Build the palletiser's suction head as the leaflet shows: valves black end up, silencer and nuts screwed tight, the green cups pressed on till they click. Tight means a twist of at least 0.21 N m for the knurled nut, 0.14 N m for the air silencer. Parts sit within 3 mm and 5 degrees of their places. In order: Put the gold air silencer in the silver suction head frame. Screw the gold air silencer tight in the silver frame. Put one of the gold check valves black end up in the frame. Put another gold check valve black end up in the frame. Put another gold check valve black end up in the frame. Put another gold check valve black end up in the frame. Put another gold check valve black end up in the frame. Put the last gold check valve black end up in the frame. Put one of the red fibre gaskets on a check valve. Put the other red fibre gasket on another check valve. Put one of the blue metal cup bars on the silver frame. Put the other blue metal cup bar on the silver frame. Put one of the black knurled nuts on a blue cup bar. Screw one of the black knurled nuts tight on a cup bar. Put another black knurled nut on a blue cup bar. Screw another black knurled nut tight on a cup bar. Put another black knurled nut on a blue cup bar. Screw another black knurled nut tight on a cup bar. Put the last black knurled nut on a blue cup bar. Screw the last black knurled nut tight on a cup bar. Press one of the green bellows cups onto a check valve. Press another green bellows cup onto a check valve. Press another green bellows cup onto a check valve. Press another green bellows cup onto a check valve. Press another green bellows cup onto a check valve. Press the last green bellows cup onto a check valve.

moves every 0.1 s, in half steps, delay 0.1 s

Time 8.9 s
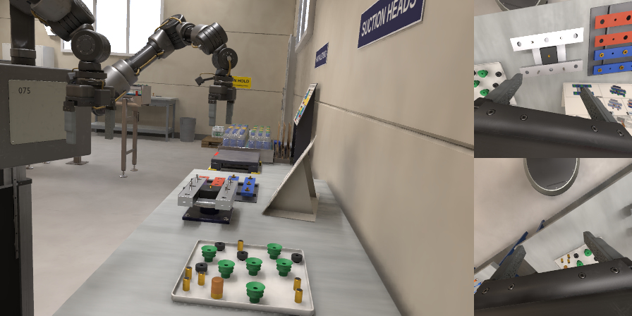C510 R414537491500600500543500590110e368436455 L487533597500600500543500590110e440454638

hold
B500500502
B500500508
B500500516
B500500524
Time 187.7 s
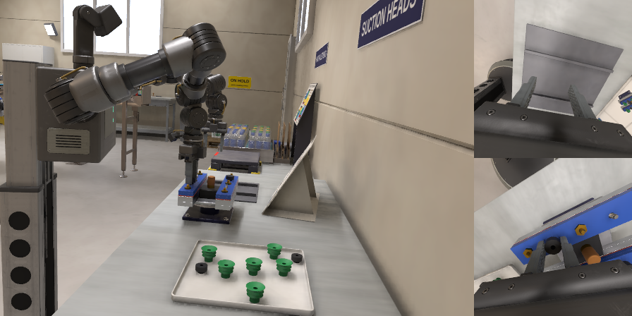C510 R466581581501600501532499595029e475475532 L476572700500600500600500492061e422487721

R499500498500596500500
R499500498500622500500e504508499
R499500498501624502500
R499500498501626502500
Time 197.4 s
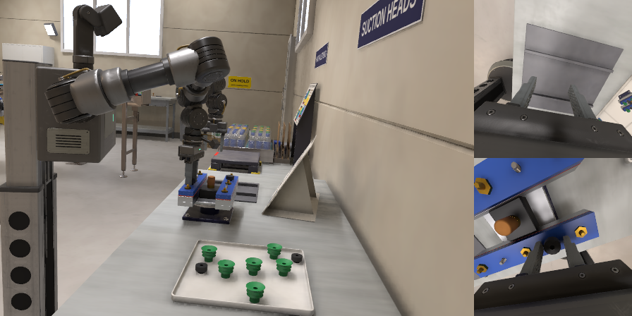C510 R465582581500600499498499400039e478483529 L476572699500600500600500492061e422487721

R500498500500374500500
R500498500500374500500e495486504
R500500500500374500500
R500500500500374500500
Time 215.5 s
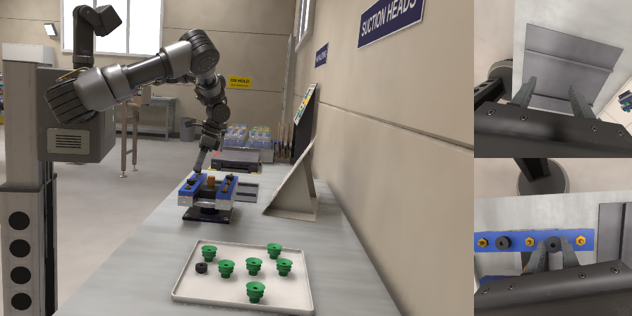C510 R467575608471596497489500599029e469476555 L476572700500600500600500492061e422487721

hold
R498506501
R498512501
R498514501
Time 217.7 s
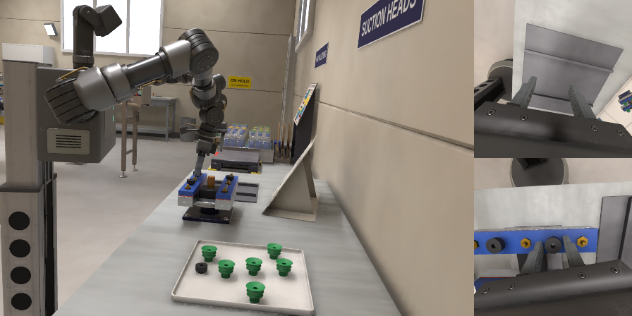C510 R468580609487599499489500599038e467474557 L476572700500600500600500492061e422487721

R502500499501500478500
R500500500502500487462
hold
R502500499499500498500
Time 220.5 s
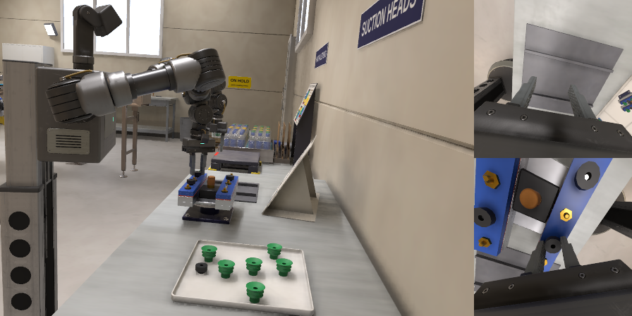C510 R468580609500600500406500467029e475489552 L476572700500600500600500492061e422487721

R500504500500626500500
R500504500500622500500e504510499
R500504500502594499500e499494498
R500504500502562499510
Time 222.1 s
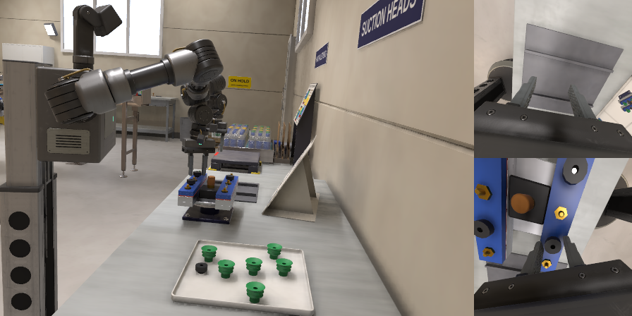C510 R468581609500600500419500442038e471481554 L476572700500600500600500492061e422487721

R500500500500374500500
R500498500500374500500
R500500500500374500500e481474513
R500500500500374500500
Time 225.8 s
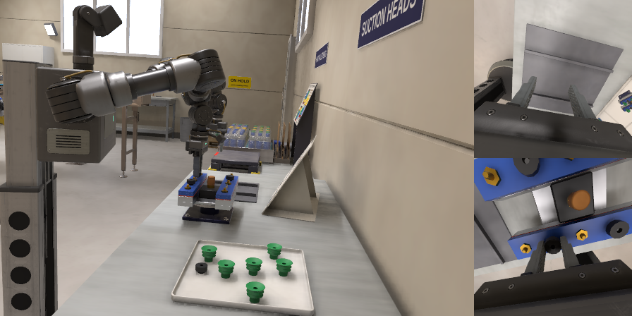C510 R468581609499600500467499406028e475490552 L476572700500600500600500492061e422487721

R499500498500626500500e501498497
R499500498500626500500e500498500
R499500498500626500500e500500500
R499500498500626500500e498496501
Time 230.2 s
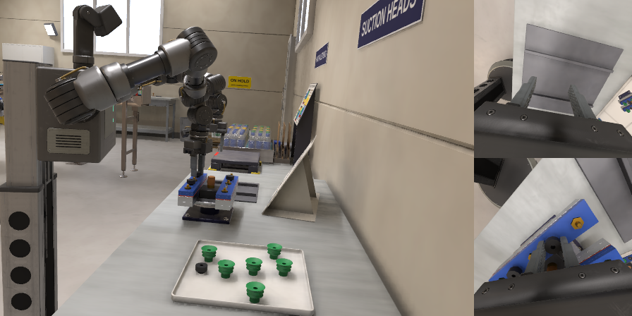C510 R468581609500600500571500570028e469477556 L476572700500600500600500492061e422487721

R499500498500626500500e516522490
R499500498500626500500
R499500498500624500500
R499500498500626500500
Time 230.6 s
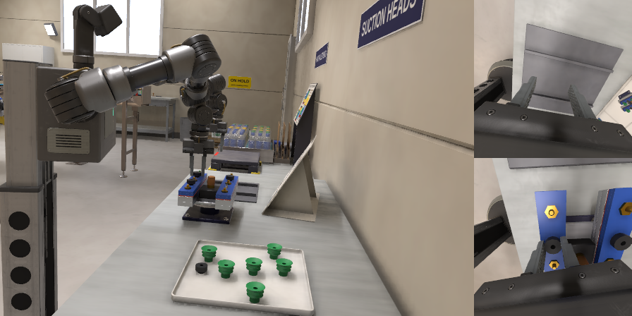C510 R468581609500600499599500488028e472482554 L476572700500600500600500492061e422486721

R499500498500626500500
R499500498500626500500e510520492
R499500498500626500500
R499500498500626500500
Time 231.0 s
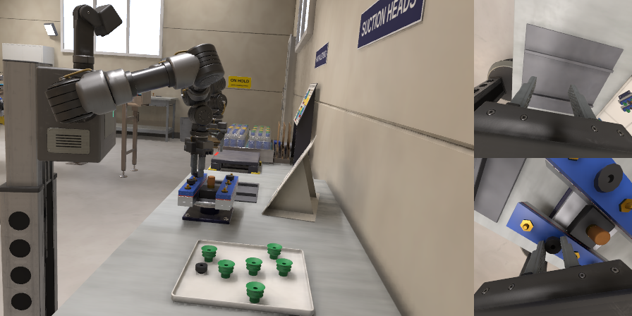C510 R468581609500600499553500415028e474487553 L476572700500600500600500492061e422487721

R499500498500626500500
R499500498500624500500e503504497
R499500498500624500500
R499500498500624500500e497492499
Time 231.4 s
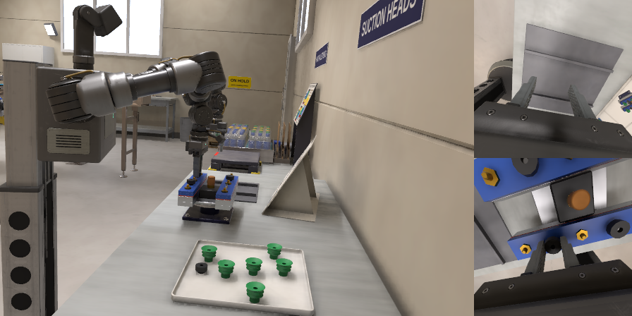C510 R468581609500600500466500406028e476490552 L476572700500600500600500492061e422486721

R499500498500626500500
R499500498500626500500e501502497
R499500498500626500500e498494501
R499500498500626500500
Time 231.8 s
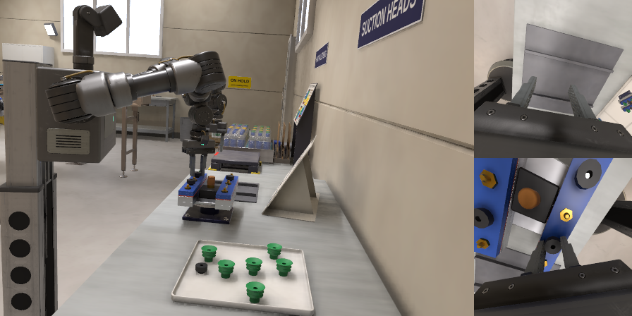C510 R468581609500600500405500468028e476490552 L476572700500600500600500492061e422487721

R499500498500624500500e498496501
R499500498500620500500
R499500498500592500500e502504499
R499500498500560500510
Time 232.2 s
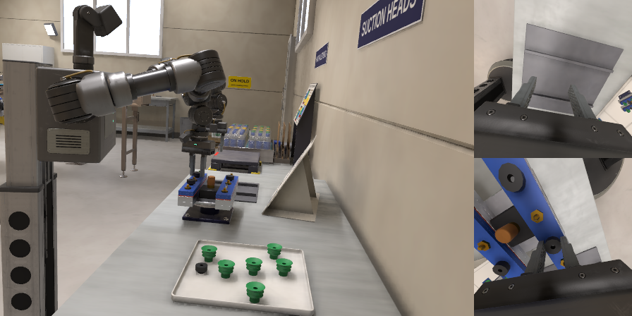C510 R468581609500600500414500551028e476491552 L476572700500600500600500492061e422487721

R499500498500528500500
R499500498500510500500
hold
hold
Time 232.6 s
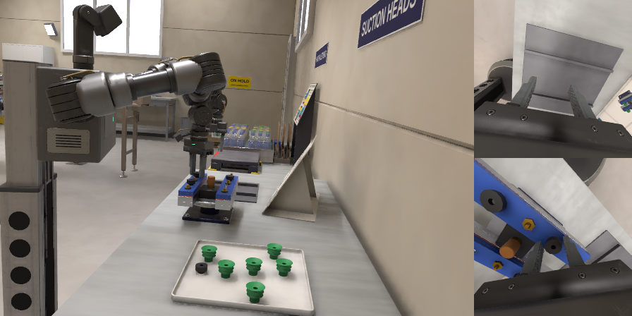C510 R468581608500600500425500566038e476491551 L476572700500600500600500492061e422487721

hold
R500500500500450500500
R500500500500400500500
R500498500500376500500e488474508
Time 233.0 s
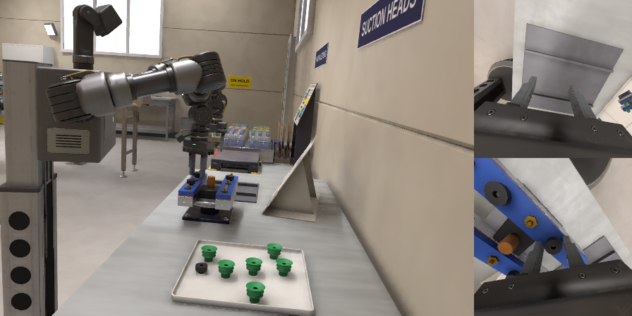C510 R468582608500600500407500537038e476490552 L476572700500600500600500492061e422487721

R498498501500374500500
R500498500500374500500e486468507
R500500500500376500500
R500500500500374500500
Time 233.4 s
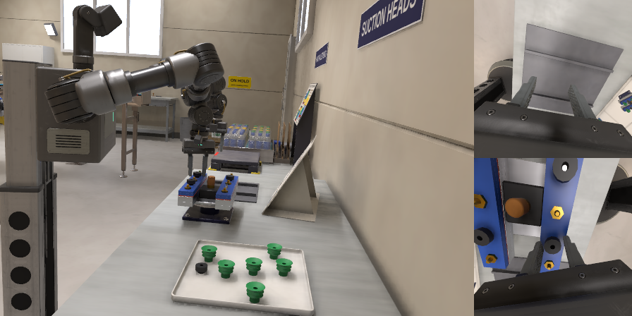C510 R468581609500600500413500451038e473484553 L476572700500600500600500492061e422487721

R499500498500374500500e486474509
R499498498502374499500
R500500500502374499500
R500500500500374500500e481472513
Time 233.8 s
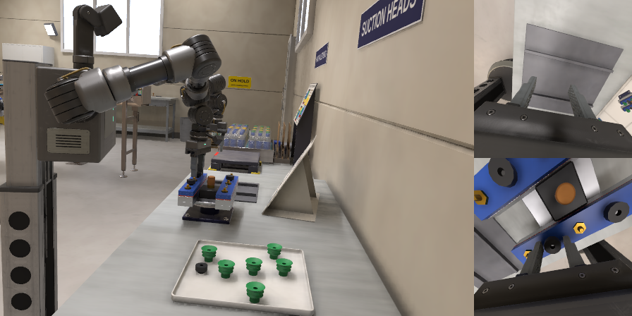C510 R468581609500600500484500401038e470479555 L476572700500600500600500492061e422487721

R500500500500374500500
R500498500500374500500
R500498500500376500500e489488506
R499500498500376500500
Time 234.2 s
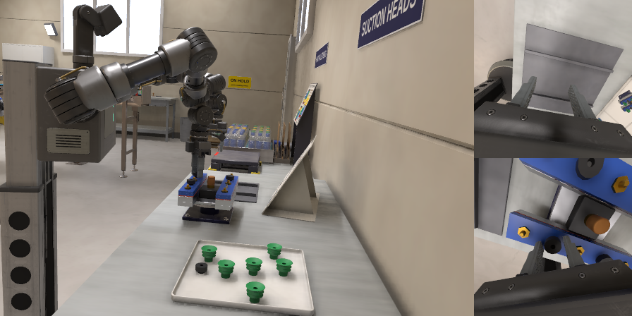C510 R468581609500600499567500426038e467474558 L476572700500600500600500492061e422487721

R499500498502374499500e498498501
R500498500502374499500e501500497
R500500500500374500500e505506496
R500500500500374500500
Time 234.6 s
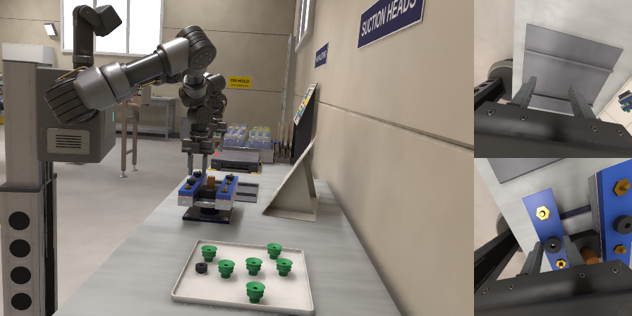C510 R468581608500600500600500507038e466474558 L476572700500600500600500492061e422487721

R500500500500376500500e502500499
R500500500500376500500
R500500500500380500500e503504497
R500500500500406500500
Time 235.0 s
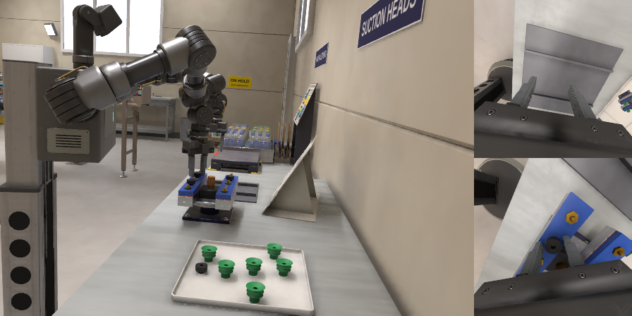C510 R468581609500600500558500582038e466474558 L476572700500600500600500492061e422487721

R499500498500442500462
R499498498500472500500
hold
R500500500
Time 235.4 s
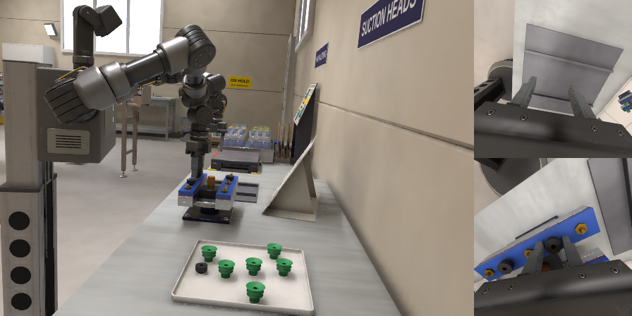C510 R468581609500600500533500594029e466473558 L476572700500600500600500492061e422487721

hold
hold
R499500498500508500500
R499500498500550500500
R499500498500596500500
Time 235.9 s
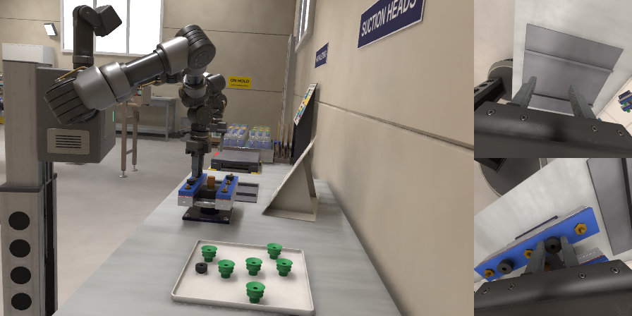C510 R468581609500600500539500592029e466474557 L476572700500600500600500492061e422487721

R499500498500620500500
R499500498500626500500
R499500498500626500500
R499500498500626500500
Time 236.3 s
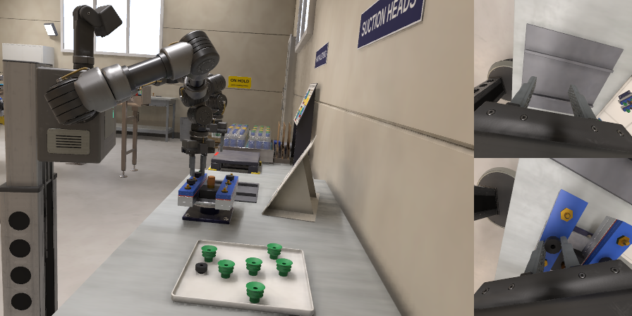C510 R468581609501600500595500532029e470480555 L476572700500600500600500492061e422487721

R499500498500626500500
R499502498500626500500e514526493
R499502498500626500500
R499502498500626500500
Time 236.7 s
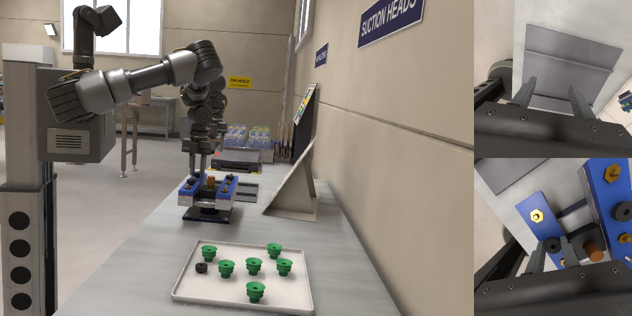C510 R468581609500600499584499446029e473485554 L476572700500600500600500492061e422487721

R499502498500626500500e512524492
R499502498500624500500
R499502498500626500500e506514494
R499502498502626499500e502504495
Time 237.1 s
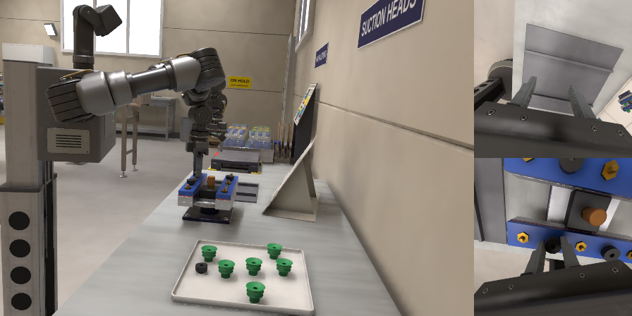C510 R468581609500600499511499401029e475490552 L476572700500600500600500492061e422487721

R499502498502626499500
R499502498500624500500e501500497
R499502498500626500500
R499502498500624500500e501500497
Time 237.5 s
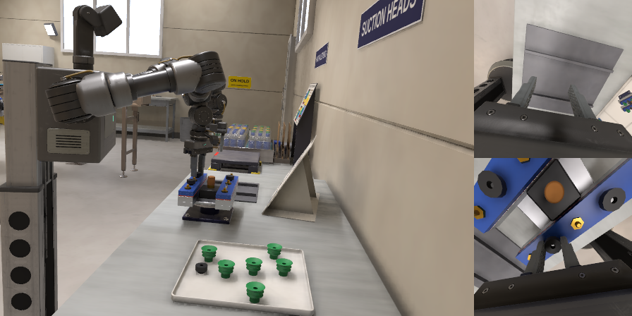C510 R468581609500600500429500430029e476490552 L476572700500600500600500492061e422487721

R499502498502626499500e499496498
R499502498502626499500e499496498
R499502498500626500500e500498500
R499502498500620500500
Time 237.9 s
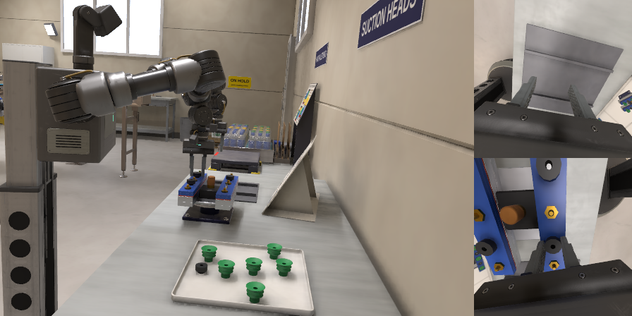C510 R468581609500600500401500512029e476490552 L476572700500600500600500492061e422487721

R499502498500592500500
R499500498500558500510e502508499
R499500498500528500509
hold
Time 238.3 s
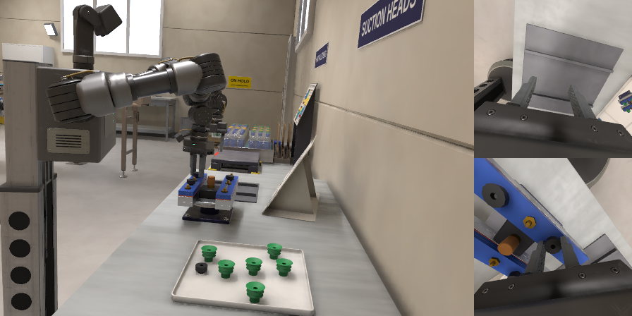C510 R468582609500600500424500565029e476491552 L476573700500600500600500492061e422487721

hold
R500500500500492500500
R500500500500452500500
R500500500500408500500
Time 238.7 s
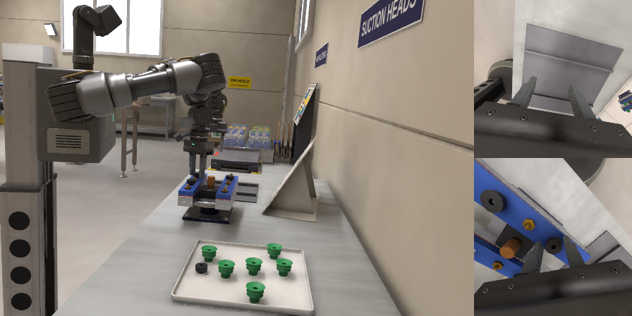C510 R468582608500600500421500562039e476491552 L476572699500600500600500492061e422487721

R498500501500384500500e489474506
R498500501500378500500
R500500500500378500500
R500498500500378500500e487472507
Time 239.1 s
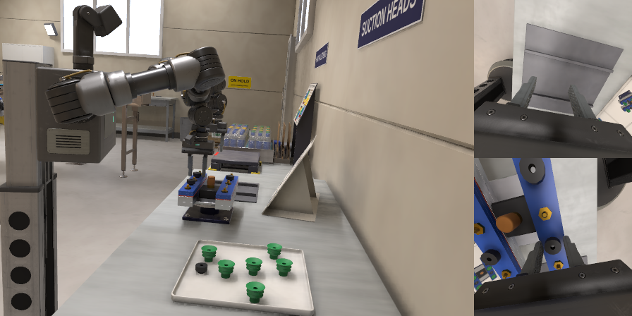C510 R468582609500600500401500485038e474486553 L476572700500600500600500492061e422487721

R500498500500378500500
R500500500500378500500
R500500500500378500500e486474509
R500500500500378500500
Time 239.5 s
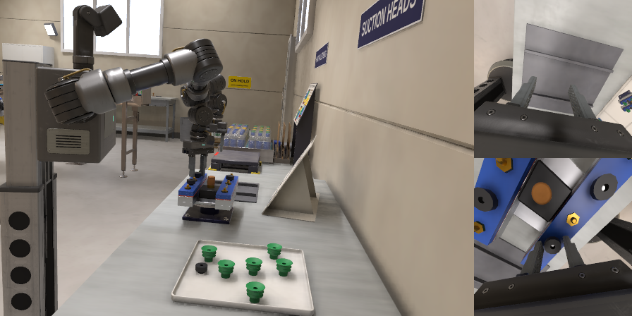C510 R468582609500600500448499415038e471481555 L476572700500600500600500492061e422487721

R500498500500378500500
R497500499500380500500e482474510
R500500500502378499500
R500500500500378500500
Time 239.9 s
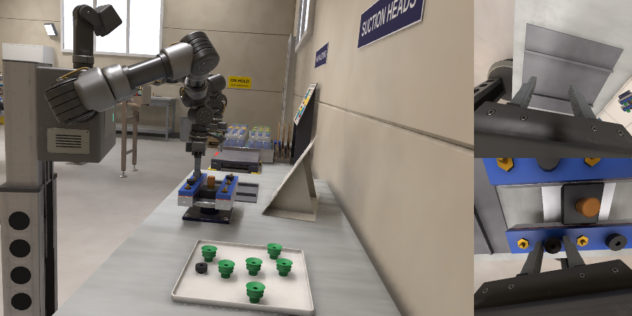C510 R468582608500600499531499405038e468476557 L476572700500600500600500492061e422487721

R500498500500378500500e493490505
R500500500500378500500
R502500499500378500500e501500497
R499500498500376500500e504506494
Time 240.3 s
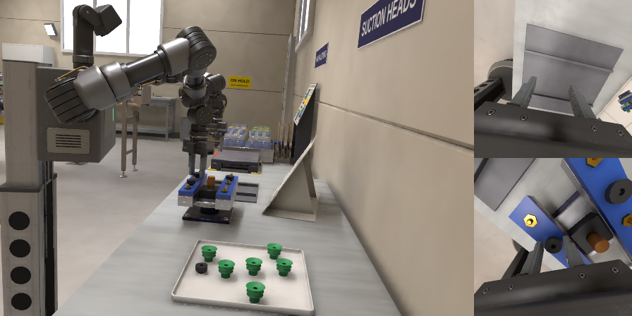C510 R468582609500600499593499463038e466474558 L476572700500600500600500492061e422487721

R499500498500378500500e504504494
R500500500500378500500e501500497
R500498500500378500500e500498500
R500500500500380500500
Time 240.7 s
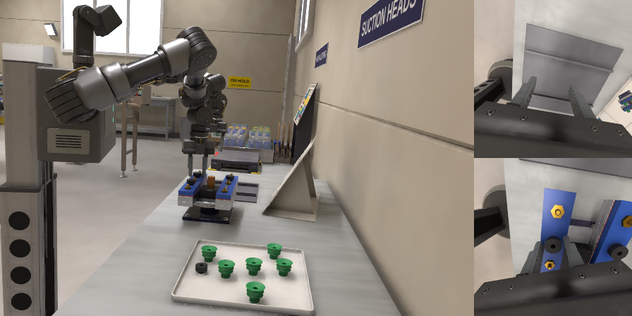C510 R468582609500600500588500548038e467474558 L476572700500600500600500492061e422487721

R500500500500378500500e498498501
R500500500500382500500
R500500500500410500500
R499498498500442500462
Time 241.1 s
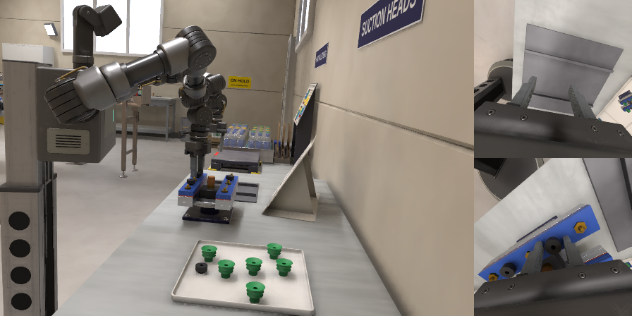C510 R468582609500600500524500597038e465473558 L476572700500600500600500492061e422487721

R497500499500472500500
R500500500
hold
hold
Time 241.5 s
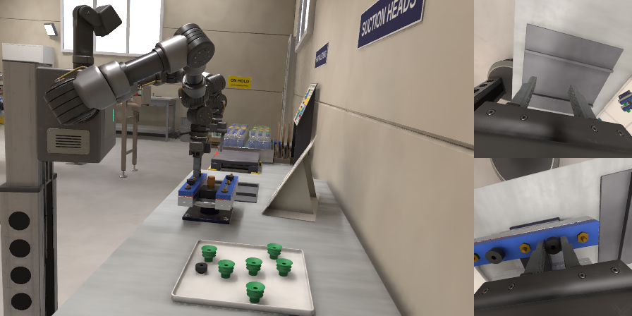C510 R468582609500600501505499600029e465472559 L476572700500600500600500492061e422487721

hold
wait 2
R502500499500548500500
R501500497500596500500
R501500497498620501500
